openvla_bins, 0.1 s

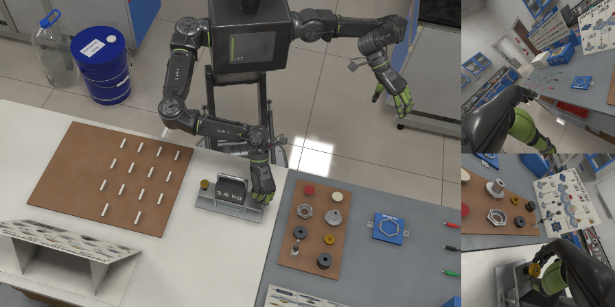R 95 146 1603, -26 64 73, 46 74 -49, 23, tips 15 26 124, 24 64 126, 6 62 125, -10 40 65, -21 39 59. L 530 -157 1611, 14 71 69, -60 -49 63, 96, tips 15 12 123, 21 -106 124, 4 -106 125, -13 -107 122, -28 -104 102. Base. Camera 1510, 2 -56 -83

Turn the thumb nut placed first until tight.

128 128 128 128 133 135 17 128 129 127 128 127 128 128 127 127 128 128 128 128 128 128 128 128 128 128 128 128 255 128 128 128 128 128 128 128 128 128 128 128 128 128 128 128 128 128 128
